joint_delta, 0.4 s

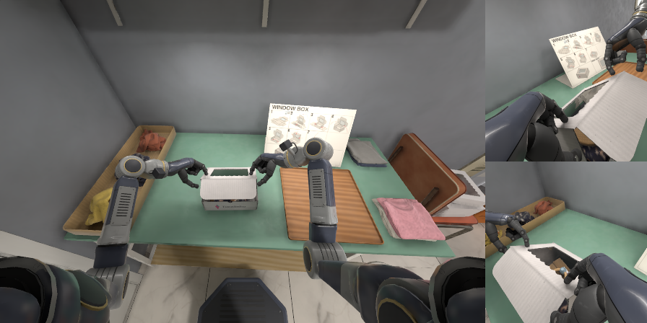R joints 4 29 -2 91 47 -99 6, 477 -49 200, -39 55 -74, 89 43 -15, 29, tips 15 16 124, 15 78 126, 7 43 74, -10 41 65, -22 40 59. L joints 57 30 -50 91 71 -79 -21, 489 166 171, -10 -51 -86, -85 50 -19, 29, tips 16 -17 124, 15 -77 125, 6 -43 74, -10 -40 66, -21 -40 59. Torso joints 628. Base. Head 0 49. Camera 112 1 707, 66 0 -75, 0 -100 0

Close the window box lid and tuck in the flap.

R476424510599443571622499t500500500m500500500r500500499l500500500 L500500500500500500500499t501500500i500500500m500500500r500500500l500500500 B500500500
